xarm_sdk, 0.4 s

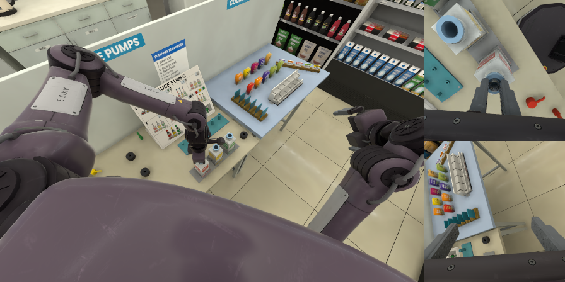R 494 -290 1192, 64 0 -77, -58 -65 -49, 110. L 370 156 934, 0 0 -100, -95 -33 0, 17. Base. Camera 119 21 1580, 47 16 -87, 31 -95 0
right.set_servo_cartesian([494.1, -289.5, 1191.6, -147.5, -24.8, -56.5])
right.set_gripper_position(850)
left.set_servo_cartesian([369.7, 156.4, 934.4, -179.9, 0.1, -70.9])
left.set_gripper_position(129)
base.move(0.0, 0.0, 0.0)

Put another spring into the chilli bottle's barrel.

right.set_servo_cartesian([494.0, -289.4, 1191.6, -147.5, -24.8, -56.5])
left.set_servo_cartesian([369.1, 156.9, 934.7, -179.9, 0.1, -70.9])
left.set_gripper_position(252)
